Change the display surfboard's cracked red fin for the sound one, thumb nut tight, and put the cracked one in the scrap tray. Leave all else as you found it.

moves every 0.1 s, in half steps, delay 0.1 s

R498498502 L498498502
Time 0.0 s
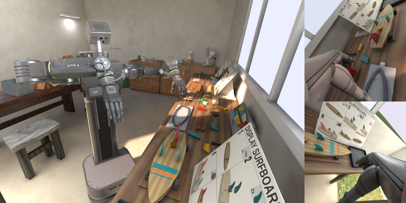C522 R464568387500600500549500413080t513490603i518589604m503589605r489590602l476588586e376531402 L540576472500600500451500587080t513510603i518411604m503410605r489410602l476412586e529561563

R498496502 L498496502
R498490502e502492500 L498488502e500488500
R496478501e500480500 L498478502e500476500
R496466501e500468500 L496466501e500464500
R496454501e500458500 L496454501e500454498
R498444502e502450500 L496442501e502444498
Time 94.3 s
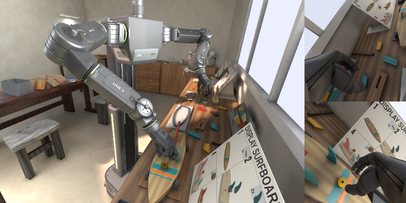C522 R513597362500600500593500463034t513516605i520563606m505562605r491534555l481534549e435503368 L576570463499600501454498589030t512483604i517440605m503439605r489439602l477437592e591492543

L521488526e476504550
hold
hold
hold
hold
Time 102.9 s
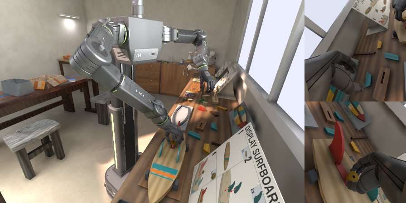C522 R525607393499600500600501507019t513523604i520556606m505555605r492536548l481535543e452512370 L580568468500600500461500592030t512483604i517440605m503439605r489439602l477437592e586493557

R500506500498456500500
R500506500500456500500
R498504500500468500500
R498502500500482500500
hold
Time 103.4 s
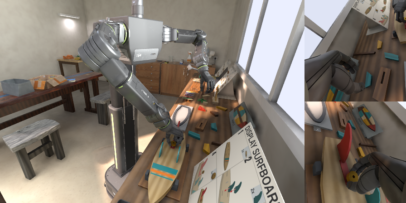C522 R526608393500600500595501533019t513523604i520556606m505555605r492536548l481535543e459507369 L580568467500600500461500592030t512483604i517440605m503439605r489439602l477437592e586493557

R498500502500502500500
R498500502500526500500t500517495i499488496m500493498r500501499
R497500504500552500500e446548504
R498498502500574500500
R496498499500586498500t504519494i498490497e436570516
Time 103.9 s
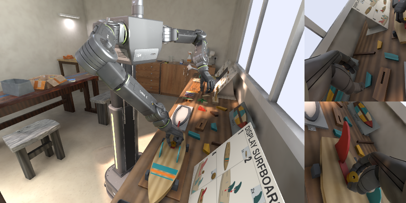C522 R526609393499600500598501518019t510523604i520554605m505555605r492536547l481535542e457509370 L580568468500600500461500592030t512483604i517440605m503439605r489439602l477437592e585493557

R496498499498590498500
R496498499498592498500
R496498499498594498500e493560525
R498498500500598498500
R498498500500606500500
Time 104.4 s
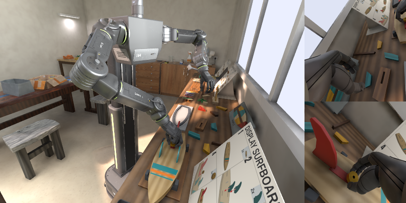C522 R525609393499600500590501456019t511523604i520555605m505555605r492536547l481535542e447523373 L580568468500600500461500592030t512483604i517440605m503439605r489439602l477437592e586493557

R498498502498608500500t505518494m500492497e540558534
R497498504498596500500
R500500508500578500500e564516518
R500500508500564500500e609454494
R498498502498548500500e615428485
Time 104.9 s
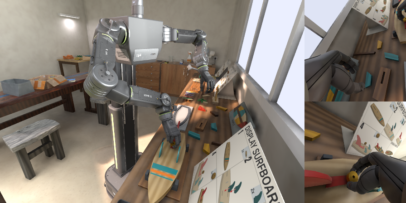C522 R526609393500600501544501410019t512523604i520556606m505555605r492536547l481535542e454533379 L580568467500600500461500592030t512483604i517440605m503439605r489439602l477437592e586493557

hold
R495498495498514502500
hold
R496498497
hold
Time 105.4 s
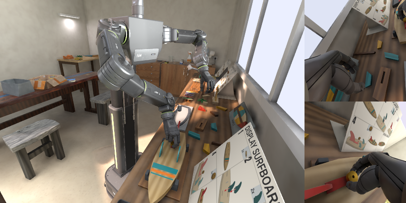C522 R526609394500600500528500404019t513523604i520556606m505555605r492536547l481535542e468524377 L580568468500600500461500592030t512483604i517440605m503439605r489439602l477437592e585493557

hold
hold
Rt501514496i499491497m500495498
R500498502500498500500t500505499i500497499m500498499
R502494502500486500500t500499500i500501500m500501500
R503488505500470500500t500499500i500502500m500501500e496478489
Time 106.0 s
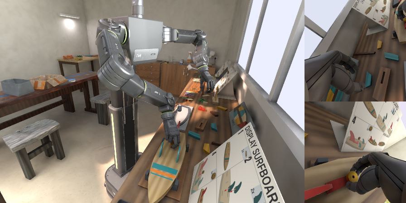C522 R526609393500600500528500404021t513522605i520556605m506555605r492536547l481535542e468524377 L580568468500600500461500592030t512483604i517440605m503439605r489439602l477437592e585493557

R501488504500438500500t500498500i500502500m500502500e482462478
R501488504500406500500t500498500i500502500m500502500
R497492504500380500500t500495500i500505500m500505500r500499501l500499501e437456468
R497492504500364500500m500505500l501498502e424460469
R496492501500358500500m500504500r500498505l501498504e431460475
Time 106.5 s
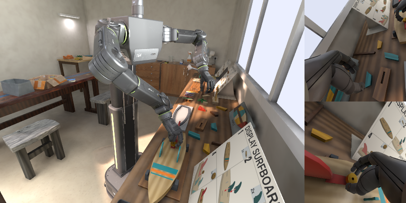C522 R527607394499600500575500433030t513518605i520561606m505560605r492536547l481535543e464517373 L580568468500600499461500592030t512483604i517440605m503439605r489439602l477437592e585493557

R496492501500356500500r500499503l501499505
R498492502502354498500r500499506l500499504
R500490502502354498500l500500503
R500490500502354498500r500499504
R498488498500356500500r500500502l500500502e593456515
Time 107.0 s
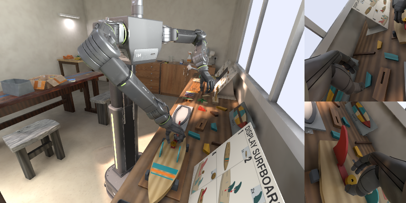C522 R527606395500600499596500530034t513516605i520563605m505563605r492534554l482533549e459506369 L580568467500600500461500592030t512483604i517440605m503439605r489439602l477437592e586493557

R496490497500356502500e579490521
R494494499499356504500e563526524
R492498499499354504500e551550530
R493502497497354504500e552568536
R495502495497356504500e557566545
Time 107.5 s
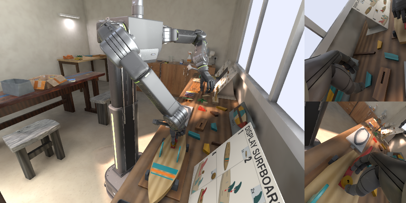C522 R527605395502600500524500597034t513516605i520563605m505563605r492534556l482533550e474504373 L580568468500600500461500592030t512483604i517440605m503439605r489439602l477437592e585493557

R494502497497358504500
R496500499497358504500
R498498502497356504500
R500498502498354502500
R502498502498354502500
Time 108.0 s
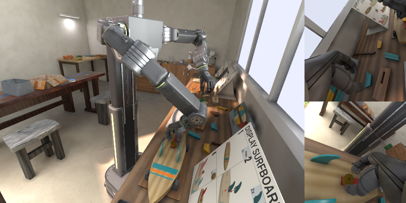C522 R526605394501600500430501571034t513516605i520563605m505563605r492534556l482533550e487513382 L580568468500600500461500592030t512483604i517440605m503439605r489439602l477437592e586493557

R502500502498354502500
R500502502498356502500
R500504500498354502500e545466531
R498504500498354502500
R498504500500354502500e522462512
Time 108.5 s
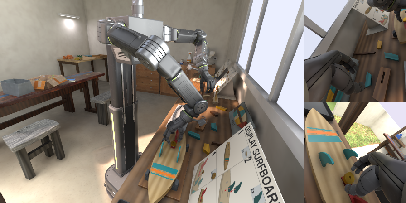C522 R526606394501600500403501476034t513516605i520563605m505563605r492534556l482533550e499509390 L580568468500600500461500592030t512483604i517440605m503439605r489439602l477437592e586493557

R498504502500356502500e501478496
R497504504500356502500e481492480
R497506504500356500500e453510459
R497506504500360498500e440514450
R499506504500370498500
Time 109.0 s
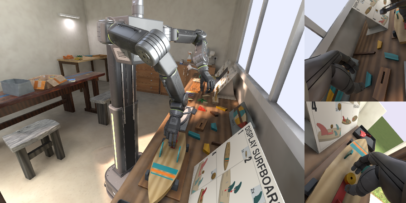C522 R526607393499600500470500404034t513516605i520563605m505563605r492534556l482533550e498504388 L580568468500600499461500592030t512483604i517440605m503439605r489439602l477437592e586493557

R499508504500396498500e465496471
R497510504500426498500e472498478
R495510503500458500500e478506486
R496506501
hold
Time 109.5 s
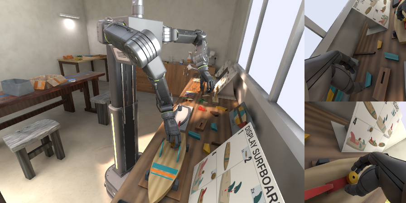C522 R526609394500600500530500405034t513516605i520563605m505563605r492534556l482533550e490505382 L580568468500600500461500592030t512483604i517440605m503439605r489439602l477437592e585493557

hold
hold
Rt500505500i500494500m500495500
R498498500e489508494
Rt499505500i500494500m500495500e483510491
Rt499505500i500494500m500495500
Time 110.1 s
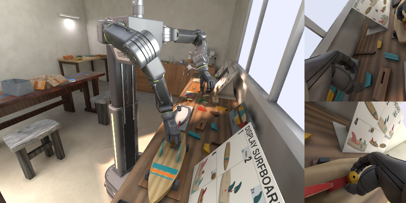C522 R526609394500600500531500405027t513519605i520559606m505559605r492534556l482533550e489505381 L580568468500600500461500592030t512483604i517440605m503439605r489439602l477437592e586493557

R498500500500502498500t500505500i500496500m500494500e487508493
R498500500500506498500t500501500i499498500m500499500e494510499
R498500500500532498500t501508498i499495498m500497498r500500499l500500499e505514507
R498500500500564500500t501515496i498492498m500494497r500500497l501500498
R498500502502598500500t502519494i499491497m499492497e533520529
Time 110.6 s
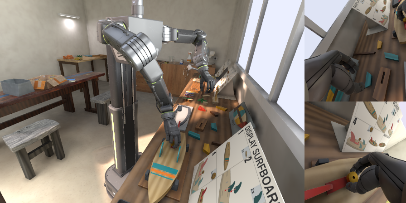C522 R526609393500600500526500404022t512521605i520556606m506557606r492534555l482533550e487508381 L580568468500600500461500592030t512483604i517440605m503439605r489439602l477437592e585493557

R498500502502620500500l501500498e544516537
R498500502500632500500t504519494i499490497m499491497r500500498l501500498e544516539
R498498502500638500500r500500498e536516535
R498498502500640500500r500500498l500500498e533512533
R498498502500642500500e529510530
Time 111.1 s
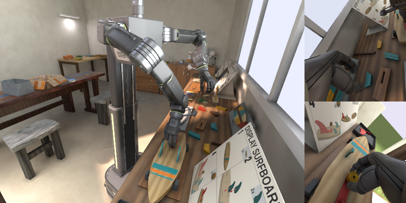C522 R526609393500600500449500414019t512523604i521555605m505555605r492534552l483533547e494511387 L580568468500600500461500592030t512483604i517440605m503439605r489439602l477437592e586493557

R498498502500640500500i497489497r500500498l500500498e520510522
R498498502500640500500e508514514
R498500502500640498500
R498500502500640498500m500493497r500501498l500501499
R498500500500640498500e464524477
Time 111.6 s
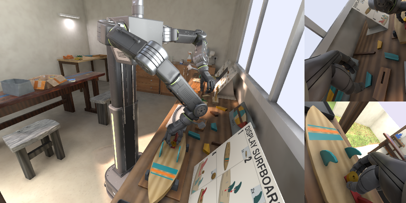C522 R526609393500600499400500497019t513523604i520555606m504555605r492534549l482533545e497514390 L580568468500600500461500592030t512483604i517440605m503439605r489439602l477437592e586493557

R498500500502640498500
R498498500502638498500
R498498500500638498500t502518494r499501499l500501499
R496500499500638498500
R496500497500638498500
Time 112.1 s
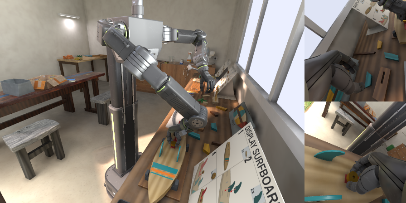C522 R526609394500600499443501582019t513523604i520555606m504555605r492535548l482534544e487517383 L580568468500600500461500592030t512483604i517440605m503439605r489439602l477437592e585493557

R496498497502632498500
R498498498502622498500
R498498500500612498500
R498498500500604498500
R496498499501598496500
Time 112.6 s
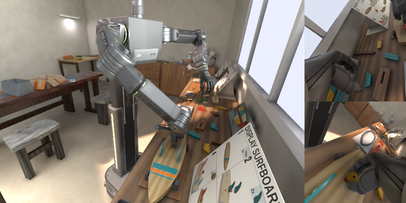C522 R526609393499600499531501595019t512523604i520555606m504555605r491535547l482535543e468515374 L580568468500600500461500592030t512483604i517440605m503439605r489439602l477437592e585493557

R496498499501596496500
R498500502498594498500
R499498504500592498500
R499498504500592498500
R500498502500592498500e546460505
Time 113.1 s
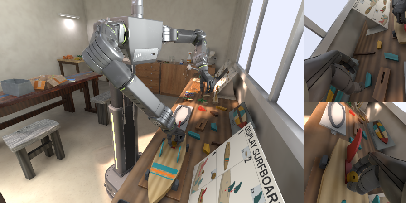C522 R526609393499600500584501554019t512523604i520555606m504555605r491535547l482535543e462508370 L580568468500600500461500592030t512483604i517440605m503439605r489439602l477437592e586493557

R498498500498594498500m501494498r500501500e533480506
R496498499498594500500e509506504
R496498501498594502500e489528502
R496500501498592502500e473552503
R496500501498594502500
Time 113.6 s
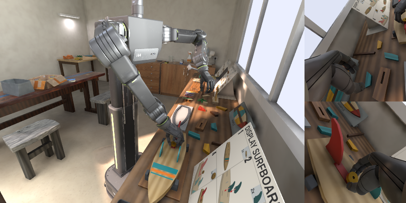C522 R527609393501600501599499489020t512521604i520554606m506554605r491536547l482535543e467505371 L580568468500600500461500592030t512483604i517440605m503439605r489439602l477437592e586493557

R496500501500596502500
R496498501500604502500
R496498501500610500500
R495498503498610500500e533556531
R495500503498600500500
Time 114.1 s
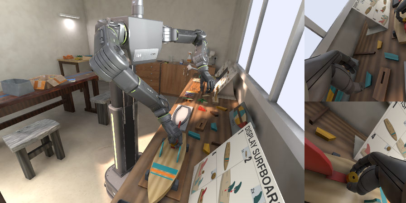C522 R526609393500600501568501427020t512522604i520554606m506554605r491536547l482535543e465516373 L580568468500600500461500592030t512483604i517440605m503439605r489439602l477437592e586493557

R497500504498570500500
hold
hold
hold
hold
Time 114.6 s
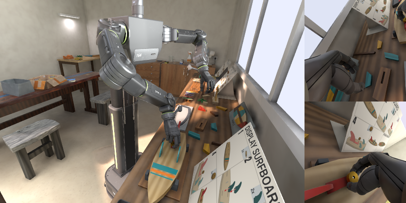C522 R526609393500600500528500404020t511522604i520554606m506555605r491536547l482535543e470523378 L580568468500600500461500592030t512483604i517440605m503439605r489439602l477437592e586493557

hold
Rt502510498i499495499m500497499
R498498502500498500500t500499500i500499500m500499500
R498494502500486500500i500501500m500501500
R500488502500468500500t500498500i500501500m500501500e492476486
R500488502500436500500t500498500i500502500m500502500e478460476
R500488502502406500500t500497500i500502500m500502500e455456469
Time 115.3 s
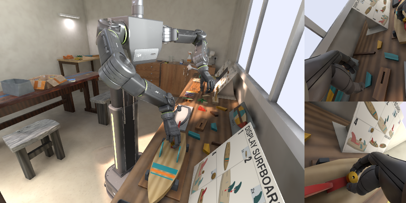C522 R526608393500600500534500406024t511521604i520557606m506557606r491536547l482535543e469522377 L580568468500600500461500592030t512483604i517440605m503439605r489439602l477437592e585493557

R498492502502382500500t501495500i500506499m500506499r500500501l500500501e424468469
R496492501500366500500t501497500r500497503l500498505e414470472
R496492499500358500500t501498500m500503500r500498505l500499503e433462475
R496492499500354498500i500501500r500499503e480436478
R498490500500354498500r500500502l500500501e527422485
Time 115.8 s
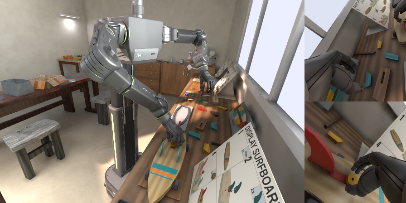C522 R526607394499600500591501459034t512516604i520563605m506563605r492534550l482533546e457514371 L580568468500600500461500592030t512483604i517440605m503439605r489439602l477437592e586493557

R498490500500356498500r500500502
R498490500500356500500l500500502
R498490500500356502500r500500502
R496492499500354502500r500500502e576496520
R496494499500354502500l501500501e559532523
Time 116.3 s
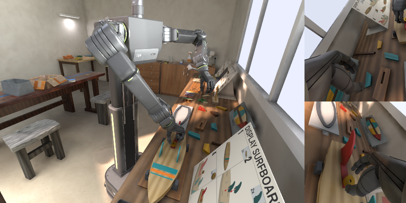C522 R527606394501600499582500557034t512516604i520563605m506563605r492534553l481534548e467502370 L580568468500600500461500592030t512483604i517440605m503439605r489439602l477437592e586493557

R494498497499354504500e547558529
R493500495497356506500r500500501e552568536
R493502495497358506500
R494502497497358504500l500499501
R498500500498356502500
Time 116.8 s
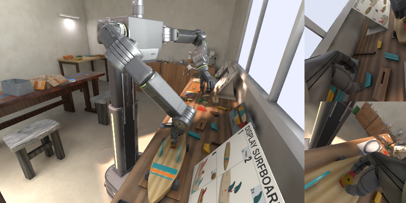C522 R526605394501600499493501600034t512516604i520563605m506563605r492534555l482534549e478510376 L580568467500600500461500592030t512483604i517440605m503439605r489439602l477437592e585493557

R500498502498356502500
R500498502498356502500
R500498502498356502500
R500500500497354504500
R500502500498354502500
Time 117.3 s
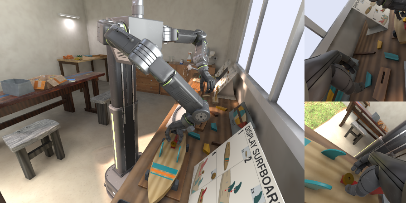C522 R526605394502600500412502547034t512516604i520563605m506563605r492534556l482533550e493511386 L580568468500600500461500592030t512483604i517440605m503439605r489439602l477437592e585493557

R500502500498354502500e545464533
R498504502498354502500
R498504502500354502500e517472509
R498504502500356502500e494488491
R498504500500356500500e473500472
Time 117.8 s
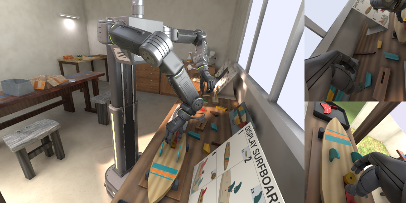C522 R526606393501600500415500448034t512516604i520563605m506563605r492534556l482533550e502505392 L580568468500600500461500592030t512483604i517440605m503439605r489439602l477437592e586493557

R500506502500356500500e453510459
R499506504500360498500e449506456
R499506504500370498500
R499508504500396498500e465496471
R497510504500426498500e466504475
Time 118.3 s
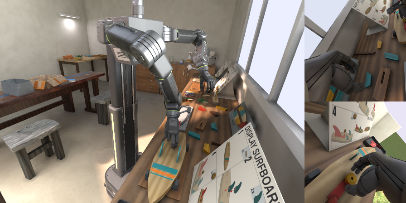C522 R526607393500600500497500400034t512516604i520563605m506563605r492534556l482533550e494505385 L580568468500600500461500592030t512483604i517440605m503439605r489439602l477437592e586493557

R495510503500458498500e473510483
Re483510491
hold
R498500502500498500500
hold
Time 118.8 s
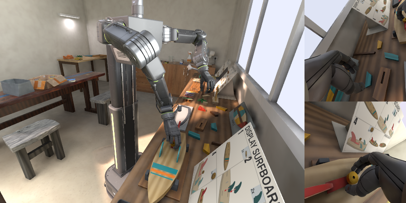C522 R526609393500600500530500405034t512516604i520563605m506563605r492534556l482533550e489505382 L580568468500600500461500592030t512483604i517440605m503439605r489439602l477437592e586493557

hold
hold
Rt500505500i500495500m500495500
R498498500
Ri500495500m500495500
Rt500504500i500495500m500495500
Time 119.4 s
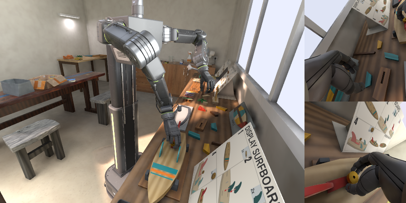C522 R526609393500600500531500405027t512519604i520559605m506559605r492534556l482533550e490506382 L580568468500600500461500592030t512483604i517440605m503439605r489439602l477437592e586493557

R498500500500502500500t500504500i500495500m500495500
R498500500500506500500t500499500i500497500m500499500
R498500500500532500500t501506499i499497499m499497499r500500499
R498500502500564498500t502514496i499495498m499494497r500500497l501500498
R498500502500598498500t502519494i499492497m499491496e518532522
